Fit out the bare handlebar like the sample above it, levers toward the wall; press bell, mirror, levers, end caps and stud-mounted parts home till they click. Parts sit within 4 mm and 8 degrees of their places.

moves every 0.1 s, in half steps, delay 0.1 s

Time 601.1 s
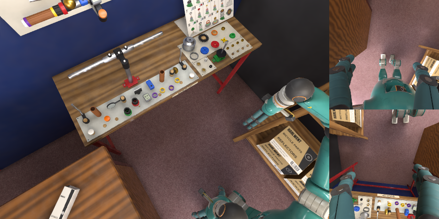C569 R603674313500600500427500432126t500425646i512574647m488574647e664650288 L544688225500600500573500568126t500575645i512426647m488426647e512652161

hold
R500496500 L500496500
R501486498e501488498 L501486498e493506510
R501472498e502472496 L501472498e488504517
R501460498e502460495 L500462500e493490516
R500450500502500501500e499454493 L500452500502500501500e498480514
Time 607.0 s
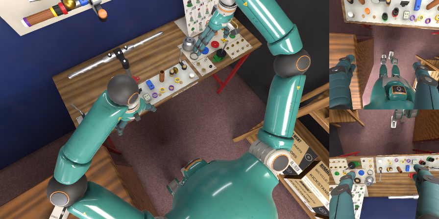C569 R546634376501600500416500446126t500425646i512574647m488574647e597610334 L473648300500600500584500554126t500575645i512426647m488426647e434624246

B511503497
hold
hold
hold
hold
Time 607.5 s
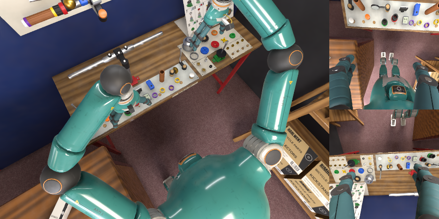C569 R543634380500600500415500447126t500425646i512574647m488574647e594610338 L470648305500600500585500553126t500575645i512426647m488426647e429624251

hold
hold
hold
hold
hold
hold
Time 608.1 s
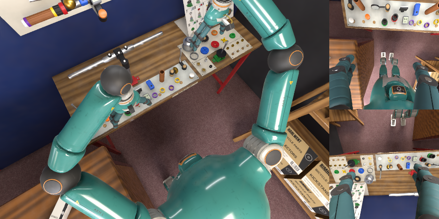C569 R543634380500600500415500447126t500425646i512574647m488574647e594610338 L470648305500600500585500553126t500575645i512426647m488426647e429624251

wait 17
L504502500499502497500
L511506502500502493500
L516508505502502489500
L522508507502504485500e495506497
L529510507503506481500e493506493
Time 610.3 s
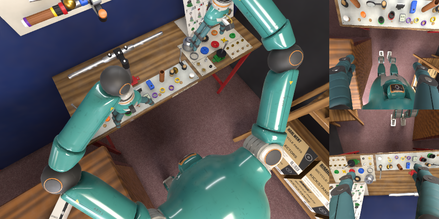C569 R543634380500600500415500447126t500425646i512574647m488574647e594610338 L472649305506600501586495552126t500575645i512426647m488426647e429625252

L535512505503506476500e490512494
L539512506504506472500e489516495
L545506507505506470500e488516492
L550502508505504465500e488516492
L554500508504504460500e485522490
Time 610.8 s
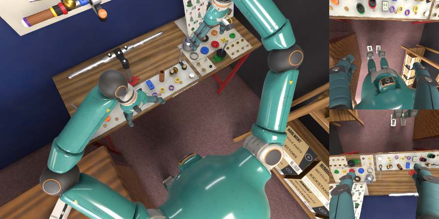C569 R543634380500600500415500447126t500425646i512574647m488574647e594610338 L484652307530595503584472546126t500575645i512426647m488426647e427628250

L557496508505502456500e485524493
L558488509506500454500e485524490
L557478510505498451500e486520489
L554470513505496447500e484524488
L549464517505492444500e482530487
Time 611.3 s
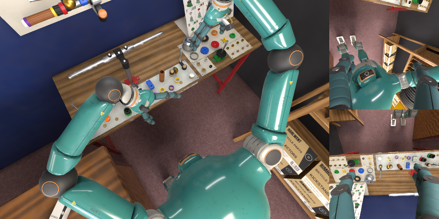C569 R543634380500600500415500447126t500425646i512574647m488574647e594610338 L500648310567574507564437544126t500575645i512426647m488426647e423633248

L541456521503486443500e484530488
L531448527501482442500e484530485
L517444532498478440500e483530482
L503442540496474438500e485530483
L486444548495468440500e484532480
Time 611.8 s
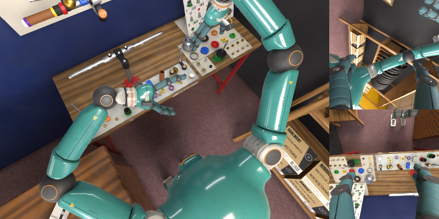C569 R543634380500600500415500447126t500425646i512574647m488574647e594610338 L510633317594528521515414550126t500575645i512426647m488426647e419641244

L469450556492462442500e483534478
L451460562488458445500e485532479
L435472565485456445500e486532477
L418490569480452449500e487532475
L402504565474448451500e487530473
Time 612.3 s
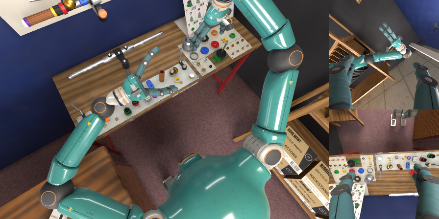C569 R543634380500600500415500447126t500425646i512574647m488574647e594610338 L497621334582485555452429552126t500575645i512426647m488426647e415649239

L386508553471448448500e485530464
L377500533469454447500
L385490513471462453500
L403504507470466462500e490504463
L427522506467468474500e494496475
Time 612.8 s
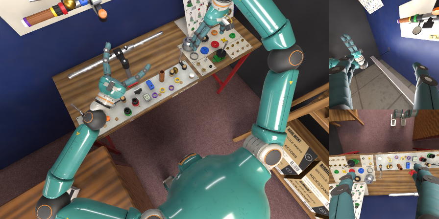C569 R543634380500600500415500447126t500425646i512574647m488574647e594610338 L465621345541477588410475535126t500575645i512426647m488426647e411655229

L445544505459470483500e497484479
L456556498454474490500e499476483
L468568487451480495500e500472481
L476576475449484498500e500474481
L482578460446488499500e500476478
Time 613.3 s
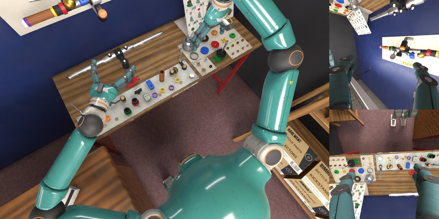C569 R543634380500600500415500447126t500425646i512574647m488574647e594610338 L452637344517512598402496518126t500575645i512426647m488426647e410651223

L480584445444488495500e498482473
L469582426445482489500e498492463
L455574410447474483500e496498450
L450568400450470482500e498500447
L454562397453468484500e500500448
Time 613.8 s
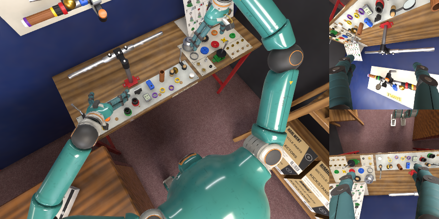C569 R543634380500600500415500447126t500425646i512574647m488574647e594610338 L443659325505558582401510499126t500575645i512426647m488426647e410647213

L459552396456468487500e502500449
L467546399460472489500e504498453
L475540401462474493500e505494458
L481532407465474495500e508492465
L484526414467476496500e504496467
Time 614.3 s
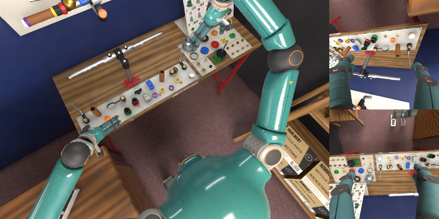C569 R543634380501600500415500447126t500425646i512574647m488574647e594610338 L433673296493584554406514468126t500575645i512426647m488426647e411646199

L487518420471480498500e507492471
L491516428472484499500e505494477
L495512437477486499500e505494477
L495508447481488500500e506494487
L496506457484490499500
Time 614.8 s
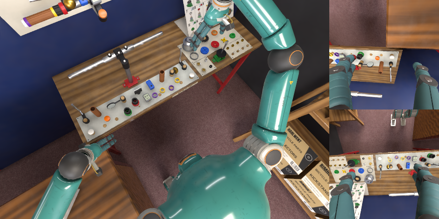C569 R543634380500600500415500447126t500425646i512574647m488574647e594610338 L430678275488594530413505450126t500575645i512426647m488426647e413644190

L498502470487494501500
L498502480492496502500
L500502488
hold
hold
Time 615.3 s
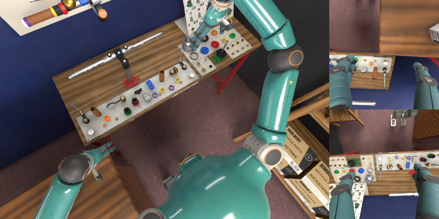C569 R543634380500600500415500447126t500425646i512574647m488574647e594610338 L430679269486597522416500446126t500575645i512426647m488426647e414642188

hold
hold
R497502501499498502500
R493504500500494504500
R487506499499488509500
R482508495498482515500
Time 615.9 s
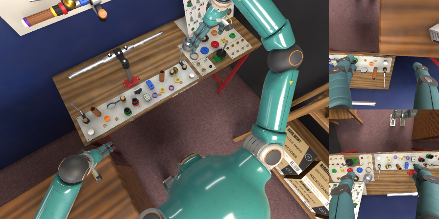C569 R542635380498600500417498444126t500425646i512574647m488574647e594610338 L430679269486597522416500446126t500575645i512426647m488426647e414642188

R474510496499478521500e519504500
R469512492498474525500e524502499
R463510488497470531500e525506502
R457506485498466537500e529510502
R454506483499464539500e531516503
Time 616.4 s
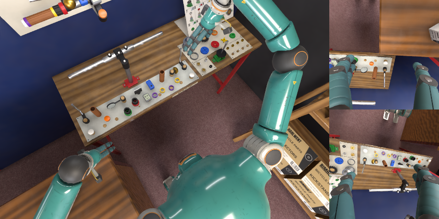C569 R533637378476597495436480426126t500425646i512574647m488574647e599612338 L430678269486596522416500446126t500575645i512426647m488426647e414642188

R451496476502464546500e537514502
R449490472503466552500e543516499
R450482471502468556500e543518499
R453472470505470560500e543520499
R458462473508476562500e544520497
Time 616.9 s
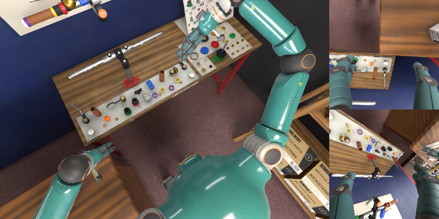C569 R519634371438577483477461411126t500425646i512574647m488574647e609616339 L430678269486596522416500446126t500575645i512426647m488426647e414642188

R465452477509482565500e549522493
R473444483508490566500e550524492
R484442492509500565500e551520487 L500500500
R496442507510510563500e552524486
R507442519510520559500e553526484
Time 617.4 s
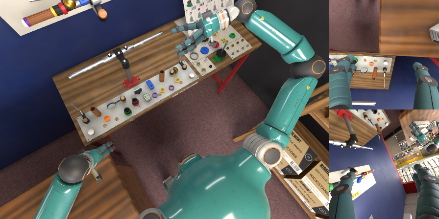C569 R510619366407531481508467406126t500425646i512574647m488574647e622621337 L430679269486597522416500446126t500575645i512426647m488426647e414642188

R519454533507528552500e551528483
R530464545505536544500e550522477
R540484556504544535500e549524474
R550502560501550524500e548524473
R559524564497554512500e547524471
